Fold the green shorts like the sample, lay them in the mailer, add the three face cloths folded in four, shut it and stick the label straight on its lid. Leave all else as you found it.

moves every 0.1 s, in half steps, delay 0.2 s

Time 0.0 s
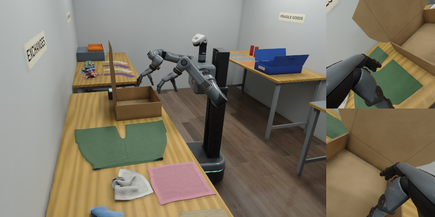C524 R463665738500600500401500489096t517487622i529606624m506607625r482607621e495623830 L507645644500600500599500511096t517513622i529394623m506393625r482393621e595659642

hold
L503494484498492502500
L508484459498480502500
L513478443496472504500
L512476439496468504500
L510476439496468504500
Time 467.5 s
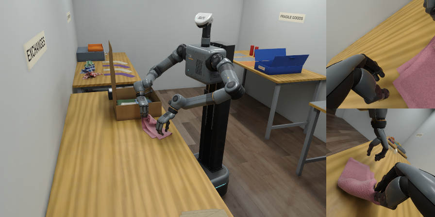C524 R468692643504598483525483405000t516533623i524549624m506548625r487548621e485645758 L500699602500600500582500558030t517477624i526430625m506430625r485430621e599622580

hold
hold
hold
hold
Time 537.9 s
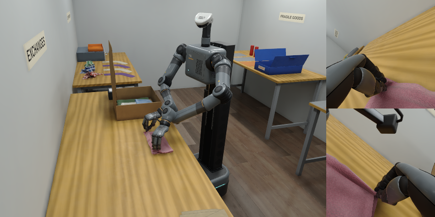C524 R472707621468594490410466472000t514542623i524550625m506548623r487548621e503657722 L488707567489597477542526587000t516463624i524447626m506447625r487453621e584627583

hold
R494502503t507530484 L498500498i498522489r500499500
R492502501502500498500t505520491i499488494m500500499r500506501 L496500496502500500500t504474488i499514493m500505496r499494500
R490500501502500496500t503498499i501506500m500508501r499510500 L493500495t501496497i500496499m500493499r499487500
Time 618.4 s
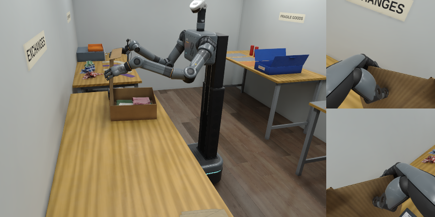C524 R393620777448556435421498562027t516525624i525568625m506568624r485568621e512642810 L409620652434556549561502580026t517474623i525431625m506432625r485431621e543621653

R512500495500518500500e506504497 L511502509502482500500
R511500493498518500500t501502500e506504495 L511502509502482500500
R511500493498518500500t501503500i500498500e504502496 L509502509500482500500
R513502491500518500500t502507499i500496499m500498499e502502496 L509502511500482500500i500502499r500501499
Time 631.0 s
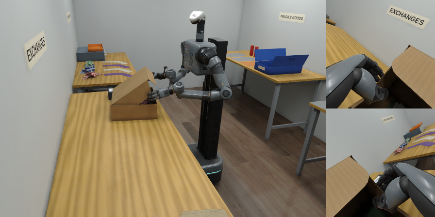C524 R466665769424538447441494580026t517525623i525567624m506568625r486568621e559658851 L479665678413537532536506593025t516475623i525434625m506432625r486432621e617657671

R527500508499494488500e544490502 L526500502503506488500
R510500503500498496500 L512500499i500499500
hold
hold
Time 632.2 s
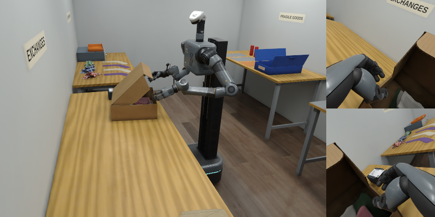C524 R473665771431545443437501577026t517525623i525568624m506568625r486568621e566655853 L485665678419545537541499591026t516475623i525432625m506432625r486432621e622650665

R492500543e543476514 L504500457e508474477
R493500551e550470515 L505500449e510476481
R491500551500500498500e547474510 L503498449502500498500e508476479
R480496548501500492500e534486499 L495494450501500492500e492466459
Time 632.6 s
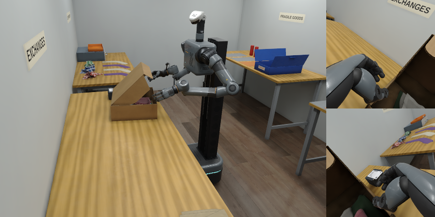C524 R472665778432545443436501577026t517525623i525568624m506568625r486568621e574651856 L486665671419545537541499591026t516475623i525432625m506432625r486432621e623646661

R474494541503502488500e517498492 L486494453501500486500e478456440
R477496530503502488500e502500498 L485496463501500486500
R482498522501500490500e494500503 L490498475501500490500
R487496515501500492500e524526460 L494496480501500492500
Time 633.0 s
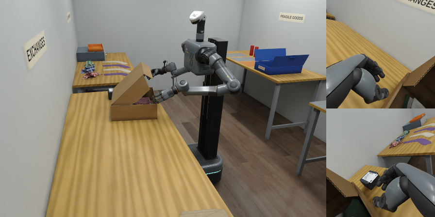C524 R468664787435551443437505577026t517525623i525568624m506568625r486568621e578649856 L484665661423551538542495591026t516475623i525432625m506432625r486432621e620638651

R489496513501500492500e569554381 L494494480501498492500
R489496515502502496500e575550356 L494496482499498494500
Re540522414 L497500488
R498500504
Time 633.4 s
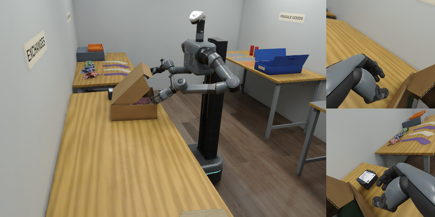C524 R465664790438555443437509577026t517525623i525568624m506568625r486568621e588657836 L483664657426555538541492591026t516475623i525432625m506432625r486432621e617633645

R498502504
hold
hold
hold
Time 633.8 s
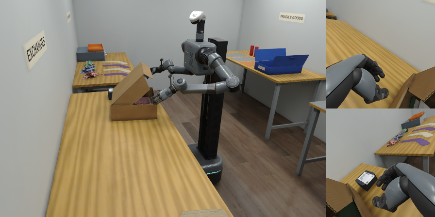C524 R465664791438555444437508577026t517525623i525568624m506568625r486568621e590658833 L483664657426555538541492591026t516475623i525432625m506432625r486432621e616632645

L502502496
hold
hold
hold
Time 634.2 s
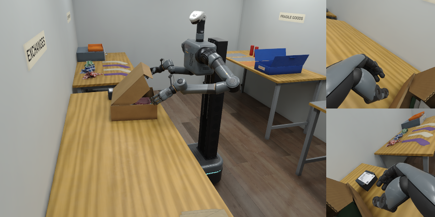C524 R465664791438555444437508577026t517525623i525568624m506568625r486568621e590658833 L483664656426555538541492591026t516475623i525432625m506432625r486432621e617632645

hold
hold
R500494500 L500494500
R500484502e500484498 L500482500e500480498
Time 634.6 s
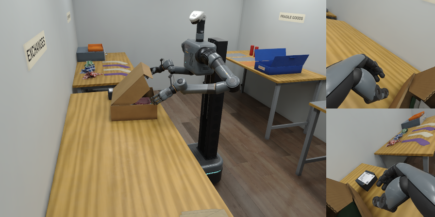C524 R465664791438555444437508577026t517525623i525568624m506568625r486568621e590658833 L483664656426555538541492591026t516475623i525432625m506432625r486432621e617632645

R500470500e502466498 L500470500e500466498
R500458500e500458498 L500460500e500458500
R500450500e498460500 L500450500e500454498
R500450500e498460500 L500450500e500454496
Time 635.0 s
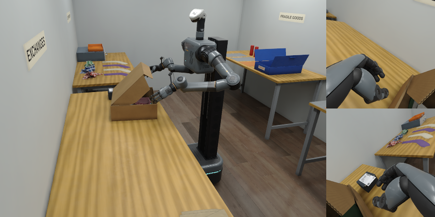C524 R465658791438555444437508577026t517525623i525568624m506568625r486568621e589652833 L483658656426555538541492591026t516475623i525432625m506432625r486432621e617626645

R500458500e500460500 L500458502e500458498
R500462500e500460500 L500460502e500460500
R500462500e500460500 L500460500e500460500
R500460500e500460500 L500460500e500460500
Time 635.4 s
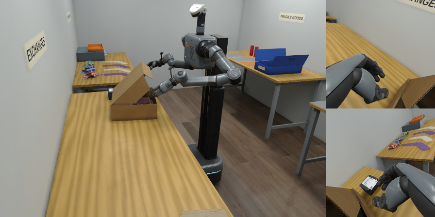C524 R465648791438555444437508577026t517525623i525568624m506568625r486568621e589643833 L483648656426555538541492591026t516475623i525432625m506432625r486432621e617616644

R500458500e500460500 L500458500e500460500
R500460500e500460500 L500460500e500460500
R500462502e500460500 L500462500e500462500
R500462502e500460500 L500462500e500462500
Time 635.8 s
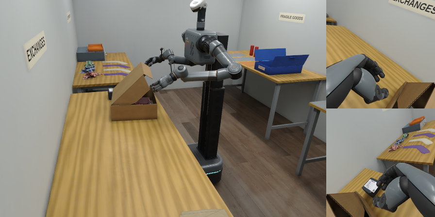C524 R465639791438555444437508577026t517525623i525568624m506568625r486568621e589634833 L483639656426555538541492591026t516475623i525432625m506432625r486432621e617607644

R500462500e500460500 L500462500e500462502
R500466500e502458500 L500466500e500464502
R500476500e504462498 L500476500e500472504
Re504480498 Le500486504
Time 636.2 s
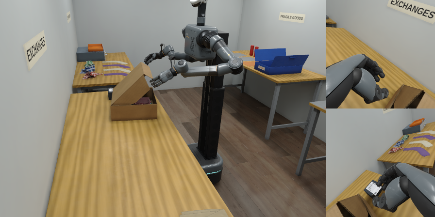C524 R465630791438555444437508577026t517525623i525568624m506568625r486568621e589625833 L483630656426555538541492591026t516475623i525432625m506432625r486432621e617599645

hold
hold
hold
L500498500
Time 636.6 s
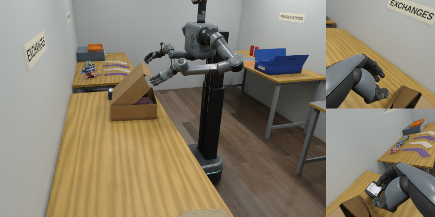C524 R465629791438555444437508577026t517525623i525568624m506568625r486568621e590623833 L483629656426555538541492591026t516475623i525432625m506432625r486432621e617597645

L500496502500502498500t500502500i500498500m500498500r500497500
L495488509495508494500t500508500i501492500m500492500r499492500
L489478513487514491500t500513500i501487500m500487500r499488500
L488472517485518489500t500516500i502484500m500484500r499487500
L488470519485518489500t500517500i502483500m500483500r499485500
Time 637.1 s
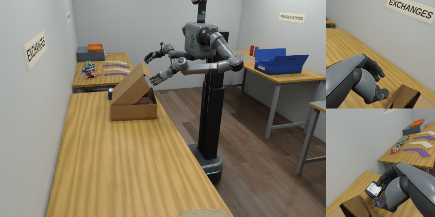C524 R465629791438555444437508577026t517525623i525568624m506568625r486568621e590623833 L482628657429558540544493589036t516480624i526427625m506427625r485426621e614592641

L488470519483518490500t500514500i501486500m500486500r499485500
L488470519483518490500
L488470519485518489500
L488470517485518489500
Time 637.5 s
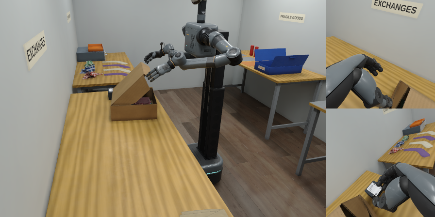C524 R465629791438555444437508577026t517525623i525568624m506568625r486568621e590623833 L480622661440569541556500583075t516499624i528407625m506407625r483408621e607579634

L486470517485518489500
L486470519483518490500e464436485
L488470519483518492500e469438491
L488470519485518489500
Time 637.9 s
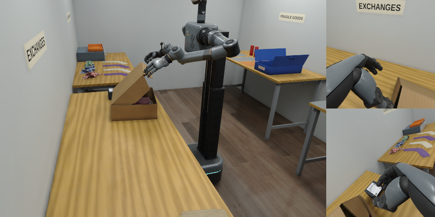C524 R465629791438555444437508577026t517525623i525568624m506568625r486568621e590623833 L477615665451578540567505574079t516501624i528405625m506405625r483405621e599566630

L488470519485518489500
L488472519485518489500
L486486527485516489500
L484498542485516491500
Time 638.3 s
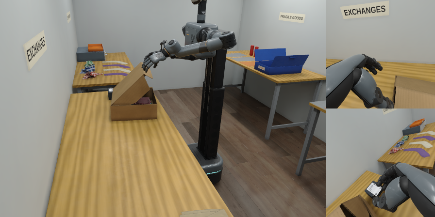C524 R465629791438555444437508577026t517525623i525568624m506568625r486568621e590623833 L475609670463586535577508563079t516501624i528405625m506405625r483405621e593558629

L483504550485518491500
L481506552485518489500
L481506552485516489500
L483506554485516491500
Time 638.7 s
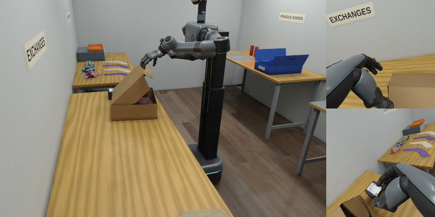C524 R465629791438555444437508577026t517525623i525568624m506568625r486568621e590623833 L472609679473592529586508551079t516501624i528405625m506405625r483405621e581570628

L483506552485518491500
L483506552487518489500e431520512
L483506552487516489500
R500500500 L483506552485516491500
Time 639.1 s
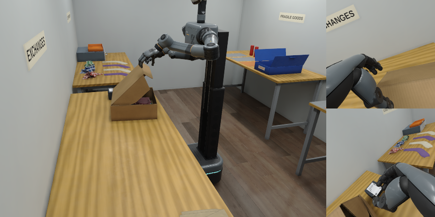C524 R465629791438555444437508577026t517525623i525568624m506568625r486568621e590622833 L468611690484596521592507538079t516501624i528405625m506405625r483405621e566577630

L483506552485518491500
L483506552485518491500
L483516552489514493500
L481528552491510495500
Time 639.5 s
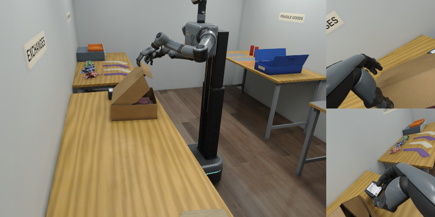C524 R465629791438555444437508578026t517525623i525568624m506568625r486568621e590622833 L465612702493599511597504525079t516501624i528405625m506405625r483405621e551581635

L481532550493508495500
L481532550493508495500e451512533
L481532550494508497500e453510534
L482530548494508497500e457512536
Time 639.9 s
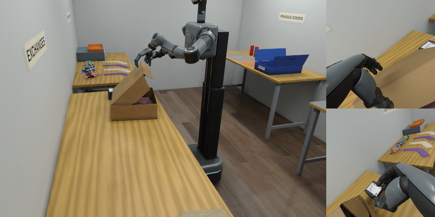C524 R465629791438555444437508578026t517525623i525568624m506568625r486568621e590623833 L461618713499600505599500517079t516501624i528405625m506405625r483405621e539584642

L489520531
L497508512498502500500
hold
hold
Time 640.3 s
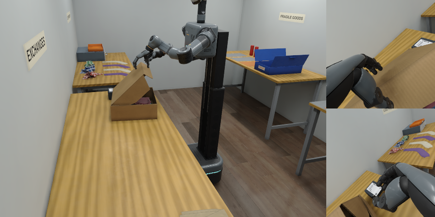C524 R465629791438555444437508577026t517525623i525568624m506568625r486568621e590623833 L458624721502600501599498513079t516501624i528405625m506405625r483405621e533586648

L500498498
hold
hold
L498498502
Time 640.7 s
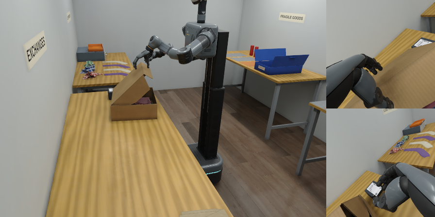C524 R465629791438555444437508577026t517525623i525568624m506568625r486568621e590623833 L458624721501600500599499512079t516501624i528405625m506405625r483405621e533586648

L498498500
hold
hold
hold
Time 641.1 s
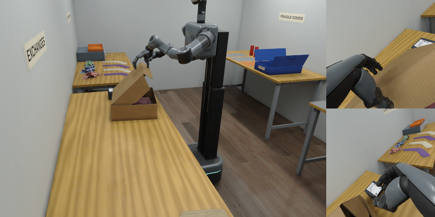C524 R465629791438555444437508577026t517525623i525568624m506568625r486568621e590623833 L458624721501600500599499512079t516501624i528405625m506405625r483405621e533586648

L496514500500500498500
L494528501
L494534499502500498500
L494534499
L496536500
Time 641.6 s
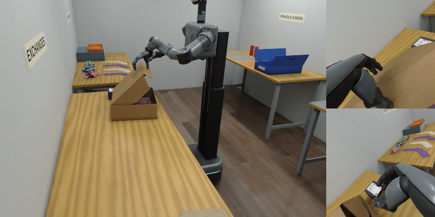C524 R465629791438555444437508577026t517525623i525568624m506568625r486568621e590623833 L457627721502600500599498512079t516501624i528405625m506405625r483405621e533588649

L498536498t501499500
L500536500498500502500
L502538500498500504500t501496501
L508536499499500508500e514512497
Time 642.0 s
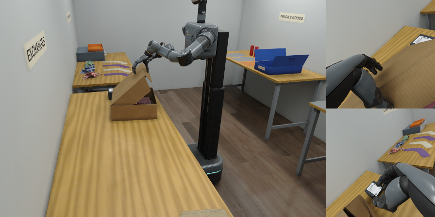C524 R465629791438555444437508577026t517525623i525568624m506568625r486568621e590623833 L457635721503600501599497512083t516505623i528405625m506405625r483405621e534591649

L514534501499500512500t501493502
L518532502497498514500t501492502
L520532502497500514500t501491501
L518534502497500514500t501491501
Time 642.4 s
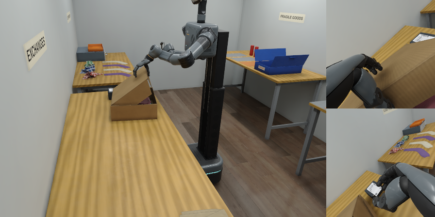C524 R465629791438555444437508577026t517525623i525568624m506568625r486568621e590622833 L459642722496600500599504512084t517506623i528405625m506405625r483405621e538595649

L516536501499500516500t501491501
L516536503499500516500t501492501
L516534501497500514500
L512532501497500512500
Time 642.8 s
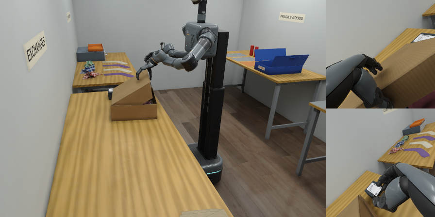C524 R465629791438555444437508577026t517525623i525568624m506568625r486568621e590622833 L463649722486599499598514512080t517501624i528405625m506405625r483405621e544600648

L512532501499500512500e514514501
L510530501499500512500
L510532499497500512500
L510532499497500512500t500496500i500501500m500500499
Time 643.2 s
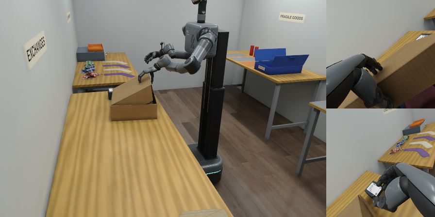C524 R465629791438555444437508577026t517525623i525568624m506568625r486568621e590623833 L466655723476597497596524512078t517500624i528405625m506405625r483405621e547604648

L508530501499500512500
L508530501499500512500t500497500
L508530499499500510500t500497501
L502518500499500506500t500498501m500501501
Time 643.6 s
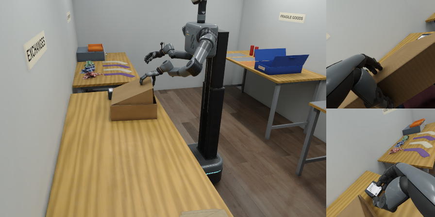C524 R465629791438555444437508577026t517525623i525568624m506568625r486568621e590623833 L468661723468595496594532512078t517500623i528405625m506405624r483405621e551608649

L500508500
hold
L498502498
L498502498500500502500t500498500
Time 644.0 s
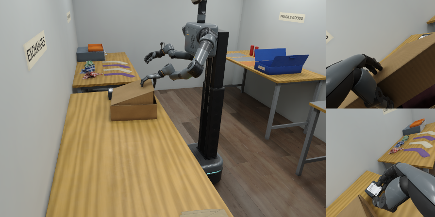C524 R465629791438555444437508577026t517525623i525568624m506568625r486568621e590623833 L469664723465593496593536511079t517501624i528405625m506405625r483405621e552609650

L500510498500498504500
L502518498499498506500e502504504
L502522500499500508500
L502522500499500508500
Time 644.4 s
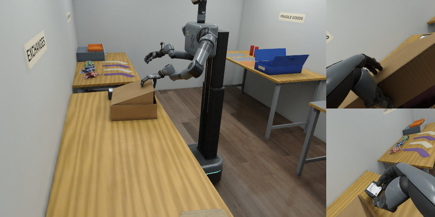C524 R465629791438555444437508577026t517525623i525568624m506568625r486568621e590623833 L469666723463593495592537512080t517502624i528405625m506405625r483405621e553610650

L502520500499500508500t499497500m500500499
L502516500
L502514500499502506500
L500516500
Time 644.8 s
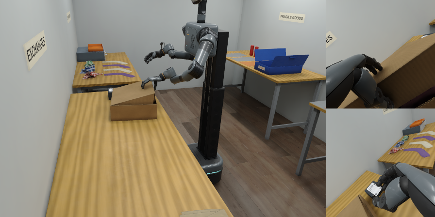C524 R465629791438555444437508577026t517525623i525568624m506568625r486568621e590622833 L470670723457590494590543512080t517502623i528405625m506405624r483405621e554612652

L500516500501500506500t499496501m500500501
L502514500501500506500
L502510500
hold
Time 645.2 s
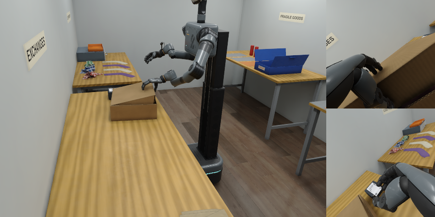C524 R465629791438555444437508577026t517525623i525568624m506568625r486568621e590622833 L471673723454588495588547511080t517502623i528405625m506405624r483405621e555613653

hold
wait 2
Lm500501500
L498500498500500496500t500504500i501494500m500495499r499494500
L500498500501500492500t500510499i501489499m500488500r499492500
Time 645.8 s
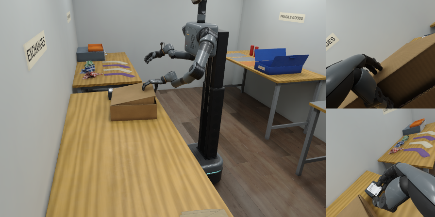C524 R465629791438555444437508577026t517525623i525568624m506568625r486568621e590622833 L471674723453588495587547511080t517501624i528405625m506404625r483405621e555614653

L504498500501500488500t500511497i501490498m500487499r499490500
L506498501501500486500t501508497m500494500
L506496501503500486500t501503499
L506496501503500488500t500499500i500498499r500499500
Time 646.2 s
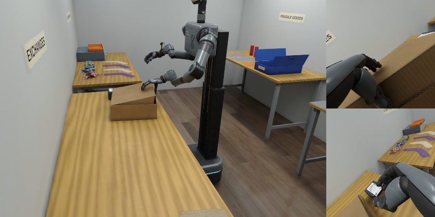C524 R465629791438555444437508577026t517525623i525568624m506568625r486568621e590622833 L472673723461592495591540512096t517514621i529396624m506392624r482394621e555613652

L506498501501500490500t500499501e491492495
L504498502501500492500t500499501
L504500500501500492500i500496499
L504500500501500490500
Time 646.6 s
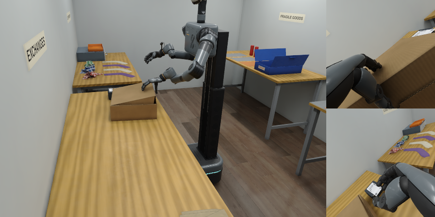C524 R465629791438555444437508577026t517525623i525568624m506568625r486568621e590623833 L473673724468595497594532512096t517513622i529396624m506393624r482393621e554611651

L506504501501500490500i500497499
L506512501
L504518502500500496500m500502500
L504520500499500494500
